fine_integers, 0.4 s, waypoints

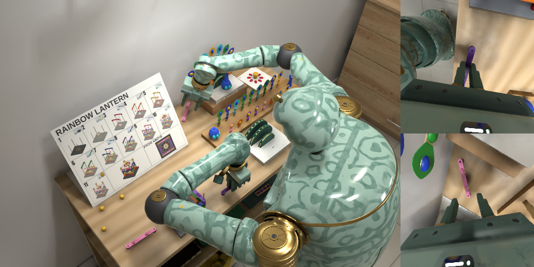R 645 -253 78, 29 11 -95, -89 -34 -31, 44. L 336 -23 50, 0 0 -100, 93 -37 0, 11. Base. Camera 55 659 1166, 33 -56 -76, -86 -51 0
64477,-25334,7768,-23597,16293,-2609,4386,33560,-2339,4950,-25978,-17660,-10,1085,0,0,0

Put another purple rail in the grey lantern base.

64477,-25321,7788,-23597,16296,-2612,4386,37649,3879,15530,-29481,-10903,-16,0,0,6,-2
